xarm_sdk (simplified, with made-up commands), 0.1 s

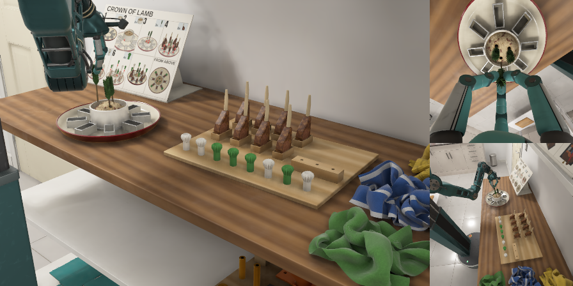R 424 356 1034, 1 0 -100, -96 -28 -1, 10, tips 0 -14 152, 11 6 152, -11 7 152. Base. Camera -402 -833 1415, 68 61 -40, 66 -75 -1
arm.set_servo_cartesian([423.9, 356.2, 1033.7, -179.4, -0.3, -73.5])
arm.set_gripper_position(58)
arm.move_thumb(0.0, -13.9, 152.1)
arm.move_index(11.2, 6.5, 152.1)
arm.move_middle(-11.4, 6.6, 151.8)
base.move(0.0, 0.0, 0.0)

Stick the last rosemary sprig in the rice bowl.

arm.set_servo_cartesian([425.2, 355.7, 1033.7, -179.4, -0.3, -73.6])
arm.set_gripper_position(0)
arm.move_thumb(0.0, -4.5, 147.3)
arm.move_index(-1.9, -1.0, 144.4)
arm.move_middle(1.5, -0.8, 144.2)
base.move(0.1, 0.0, 0.0)
